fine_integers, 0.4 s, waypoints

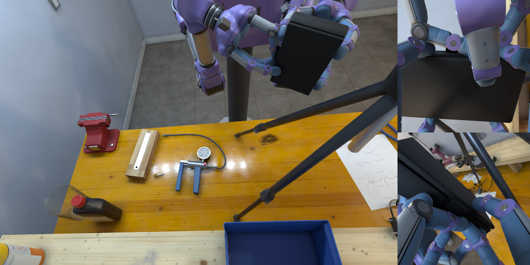R 610 6 500, 53 76 -38, -28 -26 -92, 0, tips 0 -5 161, 33 0 185, 0 10 164, -45 0 179. L 638 55 513, 80 -59 -7, -51 -62 -60, 143, tips 0 82 180, 78 9 180, -5 -80 180, -82 -8 179. Camera 1064 -162 895, -54 -9 -84, 4 99 -14
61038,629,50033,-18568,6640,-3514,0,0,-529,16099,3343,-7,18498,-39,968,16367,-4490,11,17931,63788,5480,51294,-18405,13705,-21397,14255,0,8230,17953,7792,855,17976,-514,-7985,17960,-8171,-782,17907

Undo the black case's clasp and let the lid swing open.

61279,-391,49952,-18591,6730,-3490,0,0,-583,16111,2356,-7,18253,-30,480,16034,-4452,12,17920,63307,5504,51510,-18290,13944,-21573,12790,0,6328,17904,4910,-45,17664,195,-4833,17661,-4782,-19,17629
